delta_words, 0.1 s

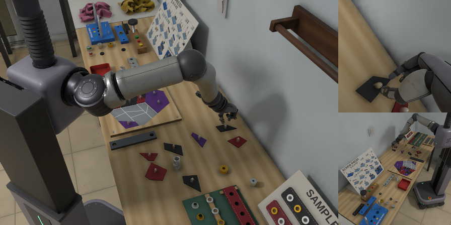R 225 960 981, 0 100 0, 89 0 45, 8, tips 12 24 104, 13 54 105, 5 36 62, -8 34 55. Base. Camera 1002, -1 68 73, 100 1 0

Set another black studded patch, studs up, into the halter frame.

R right 1 down 20 tipaway 0 close 1t500501500i499500500m500500500r500500499 B500500500
